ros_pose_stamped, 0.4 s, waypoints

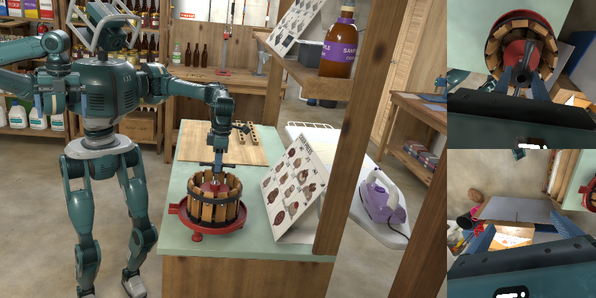R 373 -239 409, 0 0 -100, 26 97 0, 110. L 595 193 244, 0 -1 -100, 84 -55 1, 38. Base. Camera 1478 -464 798, -73 55 -41, 57 82 9
right_pose: {position: {x: 0.3726, y: -0.2387, z: 0.4085}, orientation: {x: -0.130, y: -0.991, z: 0.002, w: 0.001}}
right_gripper: {position: 0.1100}
left_pose: {position: {x: 0.5951, y: 0.1934, z: 0.2435}, orientation: {x: 0.879, y: 0.476, z: -0.004, w: 0.006}}
left_gripper: {position: 0.0377}
base: {forward: 0.0000, left: 0.0000, turn_left: 0.000}

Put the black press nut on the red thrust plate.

right_pose: {position: {x: 0.3723, y: -0.2388, z: 0.4086}, orientation: {x: -0.130, y: -0.991, z: 0.002, w: 0.001}}
left_pose: {position: {x: 0.5947, y: 0.1926, z: 0.2412}, orientation: {x: 0.877, y: 0.480, z: -0.002, w: 0.002}}
left_gripper: {position: 0.0000}
base: {forward: -0.0001, left: 0.0000, turn_left: 0.000}
